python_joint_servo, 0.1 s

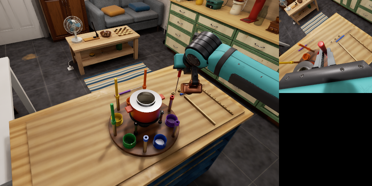R joints -8 -15 98 -28 65 -134, 616 -17 314, 56 -35 -75, -54 -84 0, 12. Camera 223 486 726, 59 -43 -68, -57 -82 3
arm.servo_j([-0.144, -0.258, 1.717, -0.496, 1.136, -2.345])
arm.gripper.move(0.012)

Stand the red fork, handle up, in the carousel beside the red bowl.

arm.servo_j([-0.167, -0.273, 1.765, -0.543, 1.060, -2.316])
arm.gripper.move(0.000)
